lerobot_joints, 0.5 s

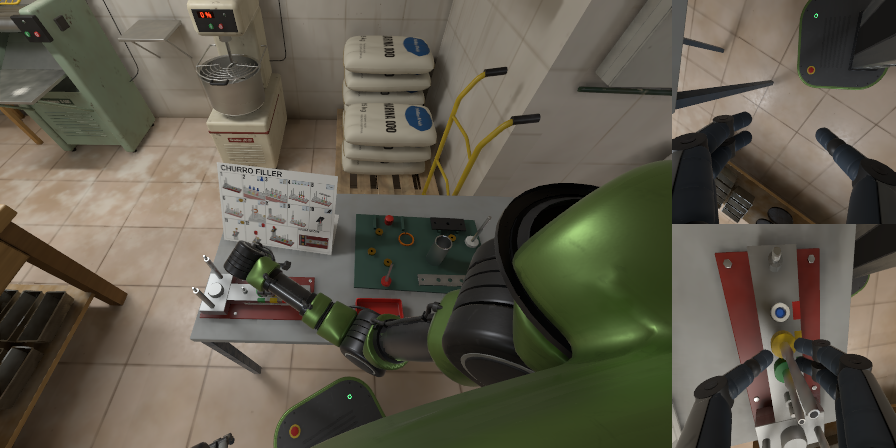R joints -30 12 87 -28 -85 -123, 502 -17 911, -17 3 -99, -86 49 16, 22, tips 0 -21 146, 12 19 146, -12 19 146. L joints -5 -51 133 0 -106 0, 139 216 897, 27 -2 -96, -96 7 -27, 70, tips 0 44 145, 12 -43 147, -12 -43 147. Torso joints 740. Base. Head -28 54. Camera 96 -33 1736, 51 -27 -81, -47 -88 0
{"right_j1.pos": -30.2, "right_j2.pos": 12.3, "right_j3.pos": 87.1, "right_j4.pos": -27.9, "right_j5.pos": -85.5, "right_j6.pos": -122.9, "right_grip.pos": 18, "right_thumb_x.pos": 0.0, "right_thumb_y.pos": -20.6, "right_thumb_z.pos": 145.8, "right_index_x.pos": 11.5, "right_index_y.pos": 19.3, "right_index_z.pos": 146.4, "right_middle_x.pos": -11.5, "right_middle_y.pos": 18.6, "right_middle_z.pos": 146.5, "left_j1.pos": -4.8, "left_j2.pos": -51.1, "left_j3.pos": 133.0, "left_j4.pos": 0.2, "left_j5.pos": -106.0, "left_j6.pos": 0.4, "left_grip.pos": 55, "left_thumb_x.pos": 0.0, "left_thumb_y.pos": 43.9, "left_thumb_z.pos": 145.3, "left_index_x.pos": 11.5, "left_index_y.pos": -42.9, "left_index_z.pos": 146.5, "left_middle_x.pos": -11.5, "left_middle_y.pos": -42.9, "left_middle_z.pos": 146.5, "t1.pos": 740.4, "forward.pos": 0.0, "left.pos": 0.0, "turn_left.pos": 0.0, "pan.pos": -27.9, "tilt.pos": 54.4}

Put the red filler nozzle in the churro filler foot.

{"right_j1.pos": -29.3, "right_j2.pos": 13.5, "right_j3.pos": 99.0, "right_j4.pos": -28.3, "right_j5.pos": -97.7, "right_j6.pos": -129.1, "right_grip.pos": 17, "right_thumb_x.pos": 0.0, "right_thumb_y.pos": -20.0, "right_thumb_z.pos": 145.3, "right_index_x.pos": 11.5, "right_index_y.pos": 18.9, "right_index_z.pos": 146.5, "right_middle_x.pos": -11.5, "right_middle_y.pos": 18.7, "right_middle_z.pos": 146.2, "left_j1.pos": -4.8, "left_j2.pos": -51.1, "left_j3.pos": 133.0, "left_j4.pos": 0.2, "left_j5.pos": -106.0, "left_j6.pos": 0.4, "left_grip.pos": 56, "left_thumb_x.pos": 0.0, "left_thumb_y.pos": 43.7, "left_thumb_z.pos": 145.3, "left_index_x.pos": 11.5, "left_index_y.pos": -43.3, "left_index_z.pos": 146.5, "left_middle_x.pos": -11.5, "left_middle_y.pos": -43.3, "left_middle_z.pos": 146.5, "t1.pos": 740.4, "forward.pos": 0.0, "left.pos": 0.1, "turn_left.pos": 0.0, "pan.pos": -27.9, "tilt.pos": 54.4}
